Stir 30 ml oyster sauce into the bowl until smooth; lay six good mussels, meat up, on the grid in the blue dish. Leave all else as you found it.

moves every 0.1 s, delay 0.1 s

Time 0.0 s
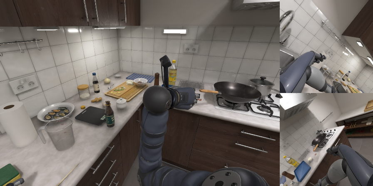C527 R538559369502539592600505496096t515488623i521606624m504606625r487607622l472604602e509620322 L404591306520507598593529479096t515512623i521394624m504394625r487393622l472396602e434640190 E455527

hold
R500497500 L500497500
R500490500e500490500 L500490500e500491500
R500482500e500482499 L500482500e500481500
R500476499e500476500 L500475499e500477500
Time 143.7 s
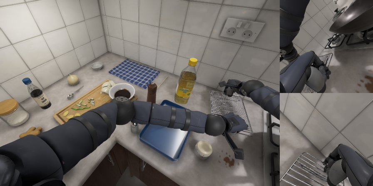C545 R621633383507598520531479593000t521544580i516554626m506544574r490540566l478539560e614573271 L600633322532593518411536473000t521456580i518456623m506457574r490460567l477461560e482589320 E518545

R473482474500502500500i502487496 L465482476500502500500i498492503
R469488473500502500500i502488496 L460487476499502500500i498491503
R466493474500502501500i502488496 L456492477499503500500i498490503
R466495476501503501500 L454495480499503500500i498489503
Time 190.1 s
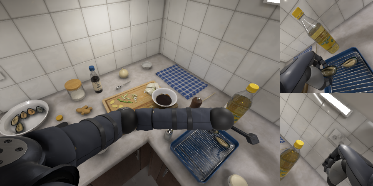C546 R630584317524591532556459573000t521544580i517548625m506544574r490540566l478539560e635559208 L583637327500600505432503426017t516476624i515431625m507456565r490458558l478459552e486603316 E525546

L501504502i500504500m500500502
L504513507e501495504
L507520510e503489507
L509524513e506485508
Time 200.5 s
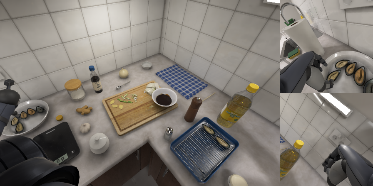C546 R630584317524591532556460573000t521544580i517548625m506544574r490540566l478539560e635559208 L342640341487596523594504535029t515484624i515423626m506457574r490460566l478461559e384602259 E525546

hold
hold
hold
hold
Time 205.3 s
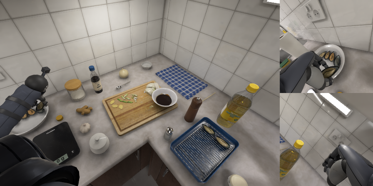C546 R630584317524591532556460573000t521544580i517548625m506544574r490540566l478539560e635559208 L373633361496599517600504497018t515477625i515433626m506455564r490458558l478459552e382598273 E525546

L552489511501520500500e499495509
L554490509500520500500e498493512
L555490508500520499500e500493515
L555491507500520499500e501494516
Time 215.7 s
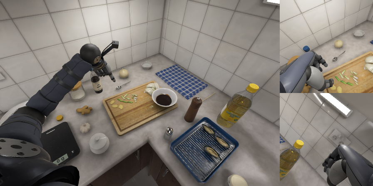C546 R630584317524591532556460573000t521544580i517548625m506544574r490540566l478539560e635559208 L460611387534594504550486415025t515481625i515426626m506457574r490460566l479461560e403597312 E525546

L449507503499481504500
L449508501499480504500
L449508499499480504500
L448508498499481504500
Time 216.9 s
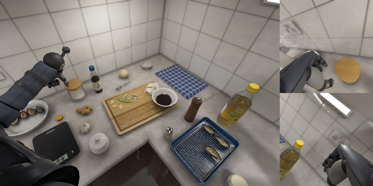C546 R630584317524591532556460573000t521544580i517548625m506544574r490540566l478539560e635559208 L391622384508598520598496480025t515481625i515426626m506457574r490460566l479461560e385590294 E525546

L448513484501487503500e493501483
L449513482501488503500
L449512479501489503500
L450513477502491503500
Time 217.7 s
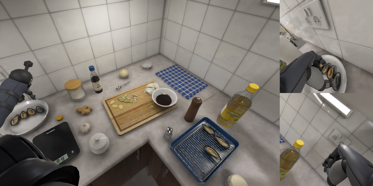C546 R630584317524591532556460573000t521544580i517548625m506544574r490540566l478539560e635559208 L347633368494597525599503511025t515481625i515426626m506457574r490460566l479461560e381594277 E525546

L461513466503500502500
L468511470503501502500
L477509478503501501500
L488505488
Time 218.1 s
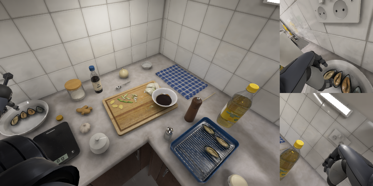C546 R631584317524591532556460573000t521544580i517548625m506544574r490540566l478539560e635559208 L331639354492595529599504512025t515481625i515426626m506457574r490460566l479461560e381598265 E525546

hold
hold
hold
hold
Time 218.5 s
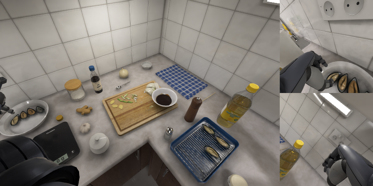C546 R630584317524591532556460573000t521544580i517548625m506544574r490540566l478539560e635559208 L327640351492595531599504512025t515481625i515426626m506457574r490460566l479461560e381599262 E525546

hold
L499514499500501500500t500502500i500498500
L499527498499502500500
L499532497e504506499
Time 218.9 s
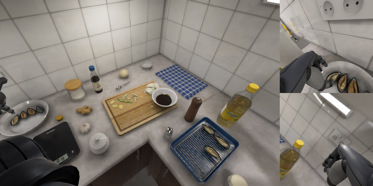C546 R630584317524591532556460573000t521544580i517548625m506544574r490540566l478539560e635559208 L327642351492595531599505511025t515481625i515425626m506457574r490460566l479461560e382599262 E525546

L499528498500501500500e503505500
L500522499
L500515500
L501510500
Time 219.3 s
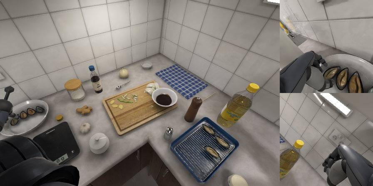C546 R630584317524591532556460573000t521544580i517548625m506544574r490540566l478539560e635559208 L327654350493595530599505510028t515483625i515424626m506457574r490460566l479461560e383602262 E525546

L503509500
L505507500
L507505500
hold
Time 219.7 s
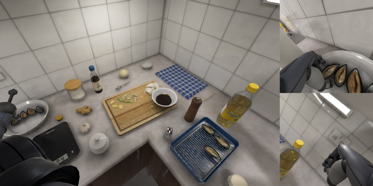C546 R630584317524591532556460573000t521544580i517548625m506544574r490540566l478539560e635559208 L328658351493595530599505509027t515483625i515424626m506457574r490460566l479461560e384603263 E525546

L503502500
L499502500
L496503500
hold
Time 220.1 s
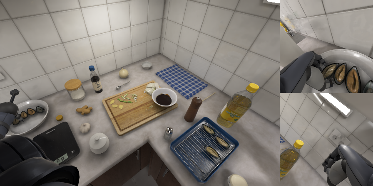C546 R630584317524591532556460573000t521544580i517548625m506544574r490540566l478539560e635559208 L329658351493595530599505510026t515482624i515424626m506457574r490460566l479461560e385604263 E525546

L497503499t500501500
L498503500
hold
Lt499498500
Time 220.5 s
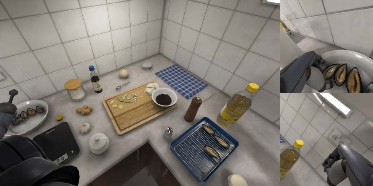C546 R630584317524591532556460573000t521544580i517548625m506544574r490540566l478539560e635559208 L328658351493595530599504509029t515485624i515424626m506457574r490460566l479461560e384604263 E525546

hold
hold
L499502502t500497500
L499502503
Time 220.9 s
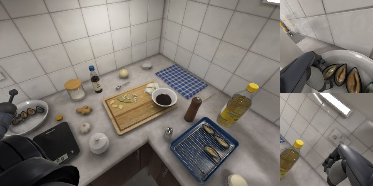C546 R630584317524591532556460573000t521544580i517548625m506544574r490540566l478539560e634559208 L328658351493595530599504509029t515484624i515424626m506457574r490460566l479461560e384604263 E525546

L498503504
L499503503
hold
L499503501
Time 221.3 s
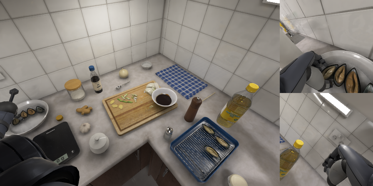C546 R630584317524591532556460572000t521544580i517548625m506544574r490540566l478539560e635559208 L328658352493595530599504509027t514483624i515424626m506457574r490460566l479461560e384604264 E525546

hold
hold
hold
Lt501495500i500506500
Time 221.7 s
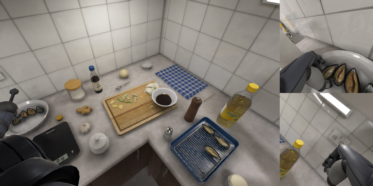C546 R630584317524591532556460572000t521544580i517548625m506544574r490540566l478539560e635559208 L328658352493595530599504509027t515482624i515424626m506457574r490460566l479461560e384604265 E525546

Lt500495500
Li500506500
Lt500495500i500506500
Lt500499500i500503500
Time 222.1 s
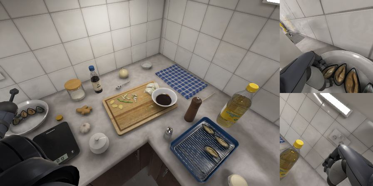C546 R630584317524591532556460573000t521544580i517548625m506544574r490540566l478539560e634559208 L328658352493595530599504509022t515480625i515428626m506457574r490460566l479461560e384604265 E525546

Lt500494499i500506498m500500498r500500499l500500499
Lt500493499i501507498m500500497r500500497l500500497
Lt500491498i501509498m500500497
Li501507499m500500497r500500497
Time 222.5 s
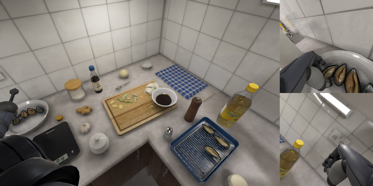C546 R630584317524591532556460572000t521544580i517548625m506544574r490540566l478539560e635559208 L328658352493595530599504509021t515480625i515431625m506456572r490460565l479461558e384604265 E525546

Lm500500497r500500497l501499498
Lt500491499m500500497l501499498
Lm500500497r500500497l500499498
hold
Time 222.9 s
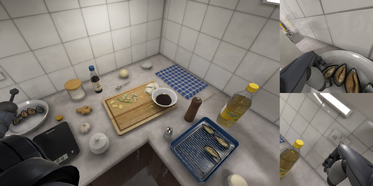C546 R630584317524591532556460573000t521544580i517548625m506544574r490540566l478539560e635559208 L328658352493595530599504509021t515479624i515431625m506456569r490460561l479460555e384604265 E525546

Lm500500497r500499498l500500498
hold
L499498498
L499492495m500499499r499499499l500499499
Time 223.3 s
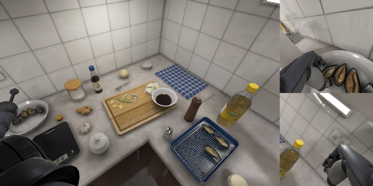C546 R630584317524591532556460573000t521544580i517548625m506544574r490540566l478539560e634559208 L328658352493595530599504509021t515479624i515431625m507456565r490459559l479460553e384604265 E525546

L501480495t500493499i500505499e494492490
L504468496500501500500t501495499m500500501l500500501
L517464501499505498500m500500502r500500501
L532470507498509496500m500500503r500500502
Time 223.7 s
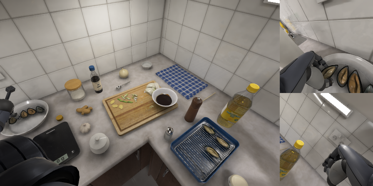C546 R631584317524591532556460573000t521544580i517548625m506544574r490540566l478539560e635559208 L329650350493595530599504509021t514479624i515430625m507456565r490458558l478459553e383601261 E525546

L544479513497513494500i501505499m500500502
L550485515496516492500e496494500
L553488516496517492500t501493499i501506499e496493504
L554489516497516492500t501492499i501507499e497494507
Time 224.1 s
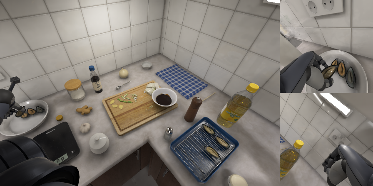C546 R630584317524591532556460573000t521544580i517548625m506544574r490540566l478539560e635559208 L346640354506596526600497492021t515479624i515430625m507456567r490458560l478460554e381599259 E525546

L554488515497516492500m500500499r500500499
L554488514497516493500t501491499i501508499m500500498r500500498l500500499
L555489512498516494500t501492499
L555489509498516495500m500500498r500499498l500499499e498496511
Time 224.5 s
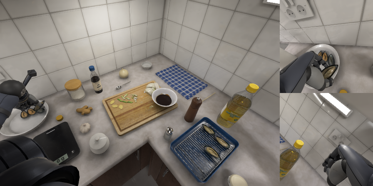C546 R630584317524591532556460573000t521544580i517548625m506544574r490540566l478539560e635559208 L370636360521596519594486469020t515479624i515430626m507456567r490458559l478460554e380597263 E525546

L555488506498515495500e497495511
L556489504499514496500e498495513
L556489504500514497500
L556489502500514497500
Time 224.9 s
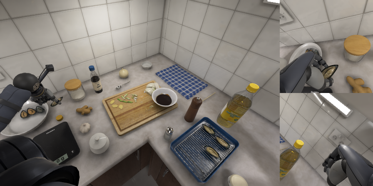C546 R631584317524591532556460573000t521544580i517548625m506544574r490540566l478539560e635559208 L394631363530595511584479450020t515479624i515430626m507456565r490457557l478459553e380595268 E525546

L556489501500514498500
L557489499501514498500e499491519
L557489498501514499500
L557489497501514499500
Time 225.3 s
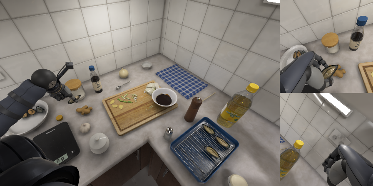C546 R630584317524591532556460573000t521544580i517548625m506544574r490540566l478539560e635559208 L418626363534594505572478434020t515479624i515430626m507456565r490457557l478459553e379593275 E525546

L557489497501513499500
L557489497502513499500
L556489496502513499500
L554490495502512500500
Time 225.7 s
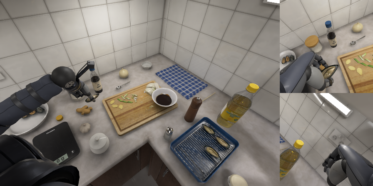C546 R630584317524591532556460573000t521544580i517548625m506544574r490540566l478539560e635559208 L442622361534594500557479421020t515479624i515430626m507456565r490457557l478459553e380587288 E525546

L554490494502512500500
L556490493502513500500
L558491491503514500500
L558493490503514499500
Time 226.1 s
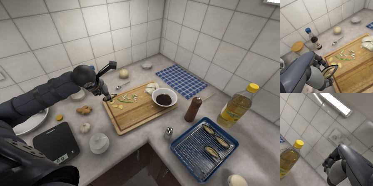C546 R630584317524591532556460573000t521544580i517548625m506544574r490540566l478539560e635559208 L466618358533594496542482411020t515479624i515430626m507456565r490457557l478459553e390590303 E525546

L557495488503514499500
L556496486503515500500i500507498
L556498484503516500500t501494499
L555500482503516499500t501495499i500505499m500500502r500501501l501501501
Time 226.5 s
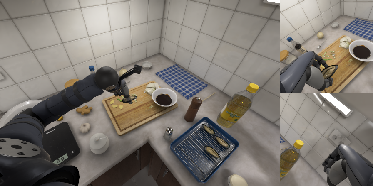C546 R630584317524591532556460573000t521544580i517548625m506544574r490540566l478539560e635559208 L490615353532594493522486404020t515479624i515430626m507456565r490457557l478459553e409600313 E525546

L554502480503516499500r500501502
L554504479503517499500m500500502l501501502
L553506477503518499500m500500502r500500502e536508508
L551508475503518499500e533506505
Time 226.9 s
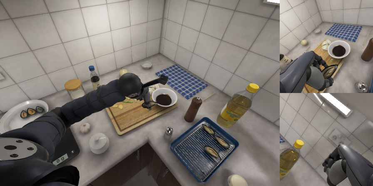C546 R630584317524591532556460573000t521544580i517548625m506544574r490540566l478539560e635559208 L513616345530595490498490401021t515479624i515430626m507456566r490458559l479460554e427606319 E525546

L550509474503518499500e532507503
L549511472503518498500
L547513470503518498500t501494499i501507498r500500499
L546515469503519498500t501493499i501508498m500500499l500500499
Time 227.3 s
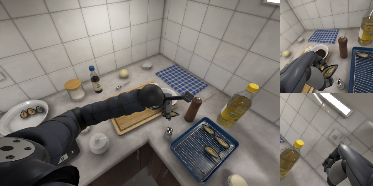C546 R630584317524591532556460573000t521544580i517548625m506544574r490540566l478539560e635559208 L535620334528595486471495404020t515479624i515430626m507456568r490458560l479460555e441609320 E525546

L545516468503519498500t500492499m500500498r500500498l500499498
L543517466503519498500r500499498e525505495
L541519466503519498500m500499498
L539520467503519497500
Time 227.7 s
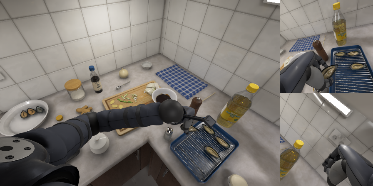C546 R630584317524591532556460573000t521544580i517548625m506544574r490540566l478539560e635559208 L554627320526595483446500416020t515479624i515431625m507456566r490458559l478459553e454612318 E525546

L533518470502517498500
L525514476502513498500
L515509485501508498500
hold
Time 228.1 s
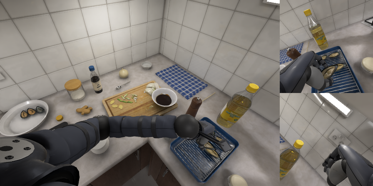C546 R630584317524591532556460573000t521544580i517548625m506544574r490540566l478539560e635559208 L568635307523595481427504432021t515479624i515431625m507455565r490458558l478459553e462614315 E525546

L500500499t501494499i501505499
Lt501495499m500501501r500501501l500500501
Lm500501502
L499506498500503500500r500501502l501501502
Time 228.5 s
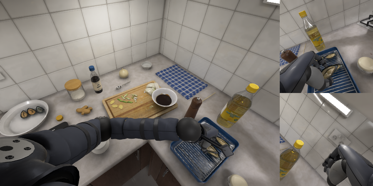C546 R630584317524591532556460573000t521544580i517548625m506544574r490540566l478539560e635559208 L570636305524595480425505434021t515479624i515430625m507455565r490458558l478459553e463615314 E525546

L498515493500507500500m500500502
L497523490500509500500
L496526488500511500500e490502500
L496526488500511500500e491501501
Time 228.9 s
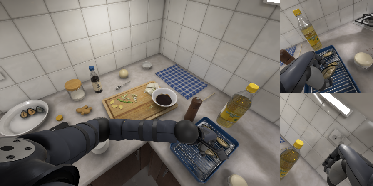C546 R630584317524591532556460573000t521544580i517548625m506544574r490540566l478539560e635559208 L569641303522595478420505440021t515479624i515431625m507456567r490459560l479460555e461616313 E525546

L497525489500511500500
L498522492500508500500
L499517495500504500500
L499510498
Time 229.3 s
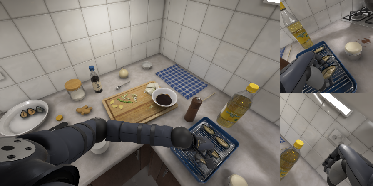C546 R630584317524591532556460573000t521544580i517548625m506544574r490540566l478539560e635559208 L568652298518595475412505453021t515479624i515431625m507456568r490459560l479460555e458616313 E525546

hold
hold
Li500504500
Lt500497500i500502500
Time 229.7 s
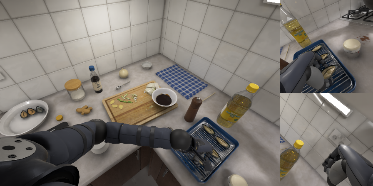C546 R630584317524591532556460573000t521544580i517548625m506544574r490540566l478539560e635559208 L567654297518595475411505454021t515479624i515431625m507456568r490459560l479460555e457617312 E525546

Lt500501500i500500499
Lt500502500i500499500
Lt500503500i500497500
Lt500504500i500496500
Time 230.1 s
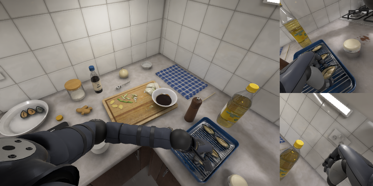C546 R630584317524591532556460573000t521544580i517548625m506544574r490540566l478539560e635559208 L567654297518595475412505454023t515480624i515429625m507456568r490459560l479460555e457617312 E525546

Lt500503500i500496500m500500501r500500501l500500501
Lt500501500i500497500m500500504r500500502l500500502
Li500498500m500501505r500500503l500501503
hold
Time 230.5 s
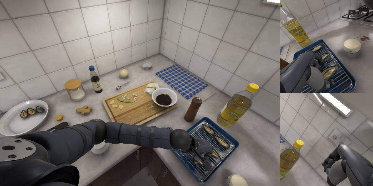C546 R630584317524591532556460573000t521544580i517548625m506544574r490540566l478539560e635559208 L567654297518595475412505454028t515484624i515425625m507456569r490459561l479460556e457617312 E525546

Li500499500m500500503r500500502l500501502
Lr500500502l500500502
hold
L500495500
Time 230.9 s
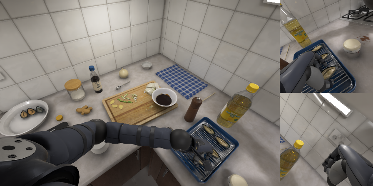C546 R630584317524591532556460573000t521544580i517548625m506544574r490540566l478539560e635559208 L567654298518595475412505454028t515483624i515424625m507457574r490459564l478461558e457617312 E525546

L500488500r500501501
L500477501
L500468502500499500500
L499464510500495500500
